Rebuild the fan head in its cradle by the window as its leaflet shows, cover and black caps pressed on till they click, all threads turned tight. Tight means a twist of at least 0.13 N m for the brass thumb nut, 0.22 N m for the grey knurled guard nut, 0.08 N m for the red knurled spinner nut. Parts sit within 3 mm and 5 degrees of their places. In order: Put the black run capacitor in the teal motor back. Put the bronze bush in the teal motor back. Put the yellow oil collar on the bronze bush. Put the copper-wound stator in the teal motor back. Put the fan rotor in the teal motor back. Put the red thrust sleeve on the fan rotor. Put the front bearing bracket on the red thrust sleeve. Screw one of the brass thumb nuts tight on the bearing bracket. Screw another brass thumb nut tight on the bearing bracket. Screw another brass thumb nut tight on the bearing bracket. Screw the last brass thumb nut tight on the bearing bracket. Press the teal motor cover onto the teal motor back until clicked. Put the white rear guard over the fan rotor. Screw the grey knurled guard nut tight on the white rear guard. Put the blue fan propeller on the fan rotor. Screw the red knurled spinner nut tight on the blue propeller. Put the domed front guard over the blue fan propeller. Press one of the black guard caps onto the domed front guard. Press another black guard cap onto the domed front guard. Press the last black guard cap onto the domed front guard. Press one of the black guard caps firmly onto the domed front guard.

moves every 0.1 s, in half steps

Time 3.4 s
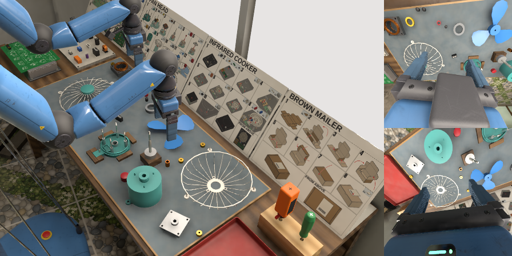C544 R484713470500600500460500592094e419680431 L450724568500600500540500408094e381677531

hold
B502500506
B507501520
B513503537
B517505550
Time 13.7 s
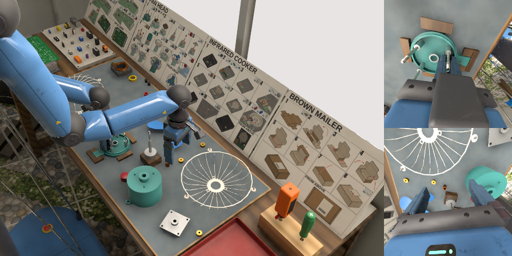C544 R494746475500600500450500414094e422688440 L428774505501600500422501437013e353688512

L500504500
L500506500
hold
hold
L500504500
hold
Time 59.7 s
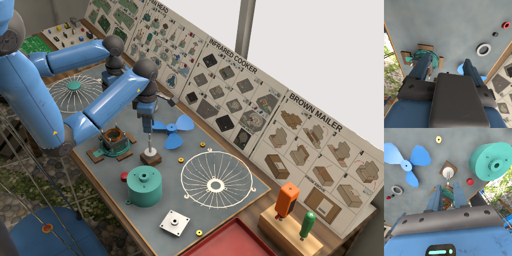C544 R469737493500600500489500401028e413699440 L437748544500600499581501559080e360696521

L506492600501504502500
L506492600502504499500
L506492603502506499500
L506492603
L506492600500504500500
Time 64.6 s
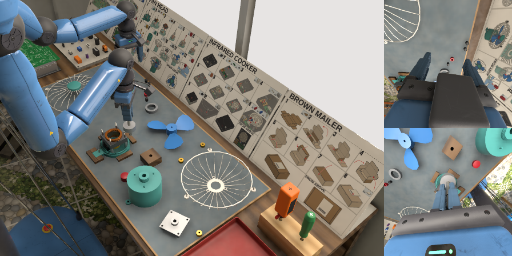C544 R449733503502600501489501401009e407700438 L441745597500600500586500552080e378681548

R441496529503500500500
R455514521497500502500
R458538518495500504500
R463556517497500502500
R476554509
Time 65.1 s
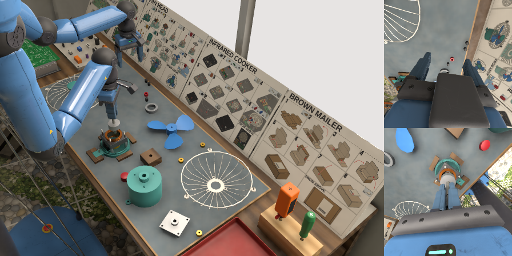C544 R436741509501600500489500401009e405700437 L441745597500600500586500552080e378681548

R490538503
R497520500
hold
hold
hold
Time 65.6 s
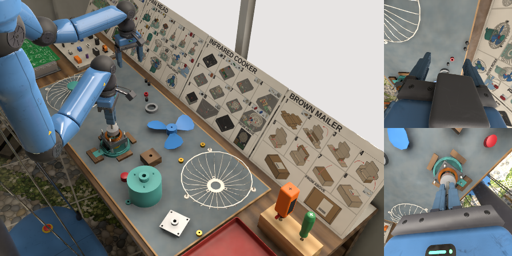C544 R435746510501600500489500401009e404700436 L441745597500600500586500552080e378681548

R500498500
R501502502
R501506502500500503500
R500506500
R500506500
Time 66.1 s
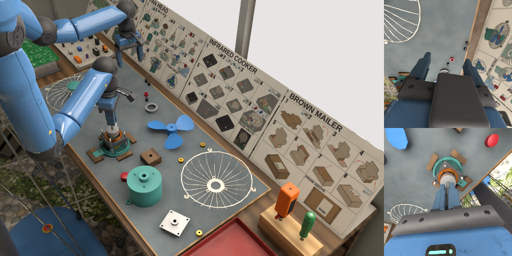C544 R435748510499600500490500401009e405700437 L441745597500600500586500552080e378681548

R500508500
R500510500
R500508500
R499508498
R499508498
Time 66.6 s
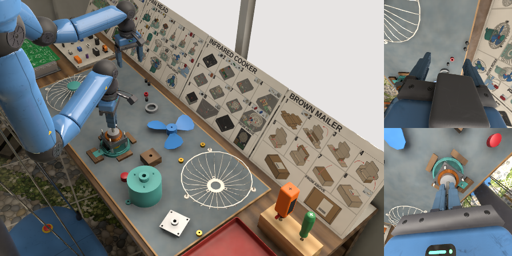C544 R435751510499600500490500401009e404700437 L441745597500600500586500552080e378681548

R500508500
R500508500
R500508500
R500508500
R500508500
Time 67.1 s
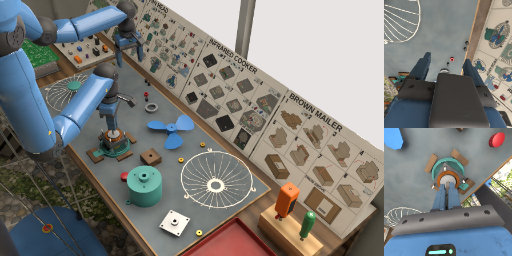C544 R435754510499600500490500401009e404700436 L441745597500600500586500552080e378681548

R499508498
R499508498
R500506500
R500504500
hold
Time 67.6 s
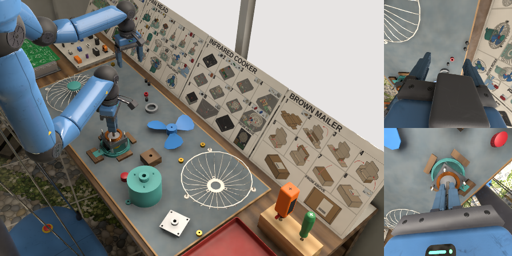C544 R435756510499600500490500401009e404700436 L441745597500600500586500552080e378681548

hold
R500500500500500500512
hold
hold
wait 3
R499496498 L503500498500500500460
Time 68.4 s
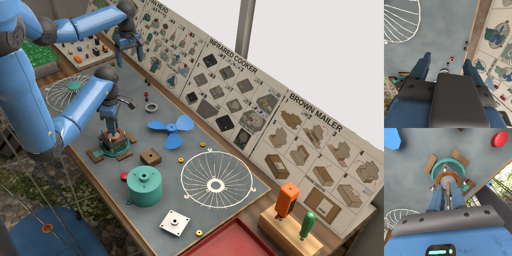C544 R435756510499600500490500401021e404700436 L441745597500600500586500552080e378681548

R499472498 L520498487500504500460
R500446500 L540496473500510500460
R500424500 L557496459500514500500
R500414500 L563498454500516500460
R505426496503500498500 L551498464500512500471
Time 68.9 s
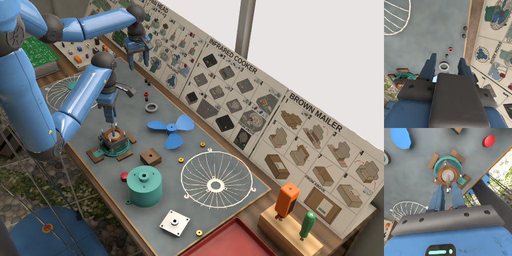C544 R435740510500600500489500401021e405700438 L453745589500600500590500543047e385677547

R510446490507502497500 L531498478500508500500
R520472474506506498500 L514498492
R533490455502510499500 L503498498
R547500437497516500500
R555504425497520500500
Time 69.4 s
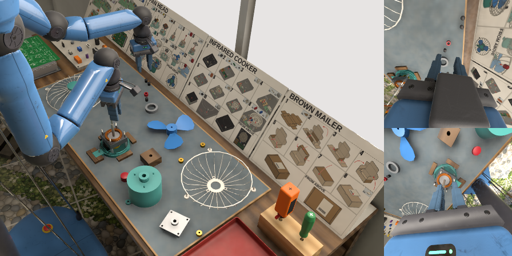C544 R442733500502600503482504402021e403700433 L457744586500600500592500540032e389674546

R560508421498520501500
R562508420498520501500
R560506421497520500500
R559506420496520501500
R559508420496520501500
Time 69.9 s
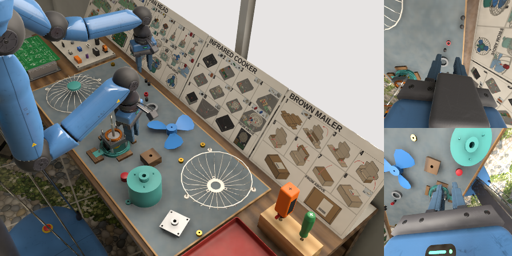C544 R459735478500600502463502407021e400700428 L457744586500600500592500540032e389675546

R560508421497520500500
R562506420497522500500
R562506420497522500500
R562506420499520498500
R563506422499520498500
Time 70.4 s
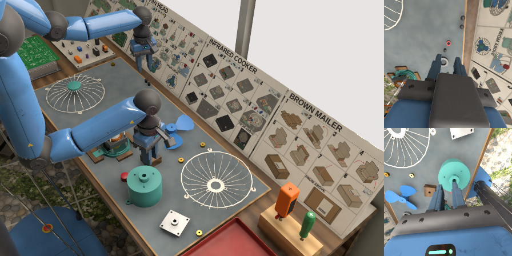C544 R475737456500600501445501416021e402700430 L457744586500600500592500540032e389675546

R560506424499520498500
R555506428498518497500
R543504445496514498500
R528502465497508500500
R513500484500504500500
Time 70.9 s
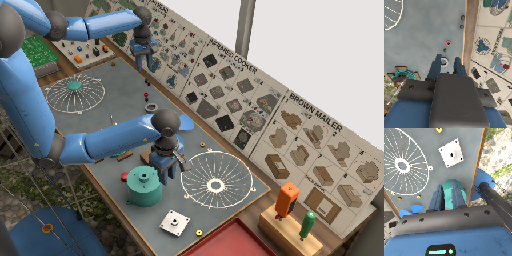C544 R487738439500600500434500425021e410700431 L457744586500600500592500540032e389675546

hold
R500500500
hold
hold
R499508498e497508500 L500508500e499510498
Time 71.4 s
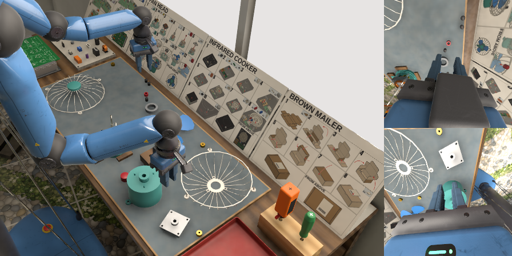C544 R488738439500600500433500425021e411700431 L457744586500600500592500540032e389675546

R499524498e497524500 L500524500e499526498
R500538500e500538500 L499538498e499540498
R501548502e498542501 L500548500e500542500
R501552502e497542500 L500552500e501540502
R500546500e497540500 L500546500e500540500
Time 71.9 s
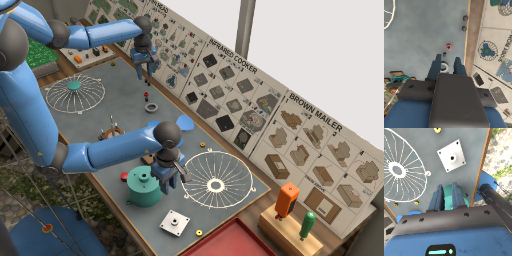C544 R488750439500600500433500425021e410709431 L457756586499600500592501540032e389684546

R499538498e498540501 L500538500e500540500
R499536498e500540500 L500536500e499542498
R500536500e500542500 L500536500e499542498
R500526500e503540500 L500528500e496544498
R500512500
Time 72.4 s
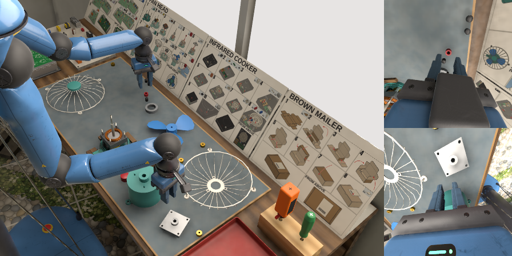C544 R488759439500600500433500425021e411720431 L457766586500600500592500540032e389695546

R500502500 L500502500
hold
hold
hold
L502514499
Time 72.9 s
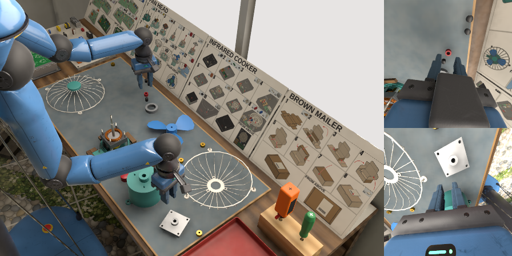C544 R488760439500600500433500425021e411721431 L457766586500600500592500540032e389696546

L502528499499500498500
L500536500
L500536500502500499500
L500532500
L500524500
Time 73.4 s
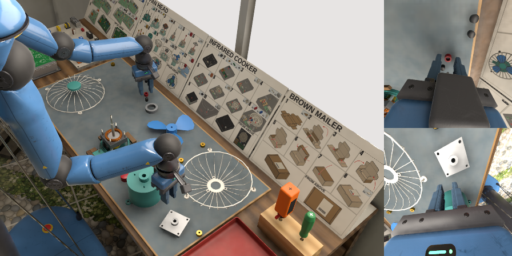C544 R488760439500600500433500425021e411721431 L457775586500600500592500540032e390694547

hold
L500502500
hold
L500500500500500500468
hold
hold
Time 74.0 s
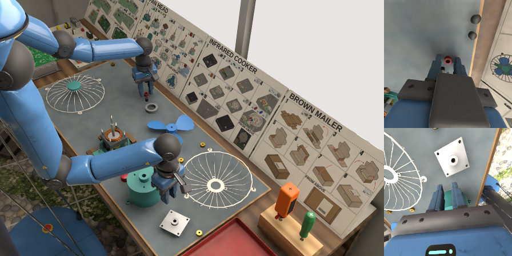C544 R488760439500600500433500425021e411721431 L457777586500600500592500540032e391693547

hold
hold
hold
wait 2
R500496500 L499496498
R500484500e500486500 L499484498e499488498
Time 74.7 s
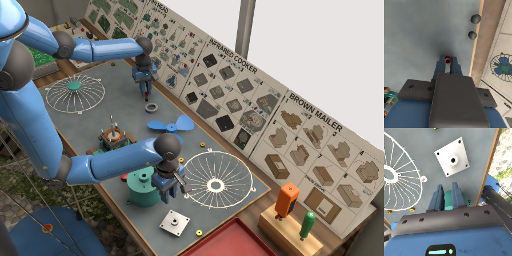C544 R488759439500600500433500425021e411721431 L457776585500600500592500540016e391693547

R500470500e498468501 L500470500e501468502
R500456500e500460500 L500456500e500458500
R499448498e501458502 L499448498e496464498
R499450498e500458500 L499450498e496462498
R500456500e500458500 L499456498e500460500
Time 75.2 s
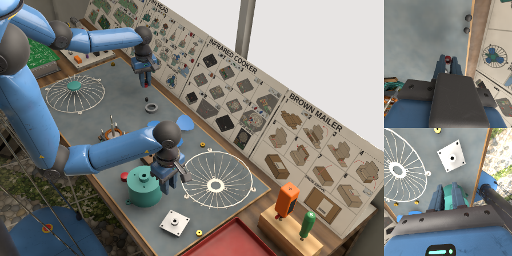C544 R488746439500600500433501425021e411711431 L457763585500600500592500540016e390684547

R500458500e500460500 L500458500e500458500
R500460500e500460500 L500460500e500460500
R500462500e498460501 L500462500e501460502
R500462500e498460501 L498462501e501458502
R500470500e497460500 L498468501e502456503
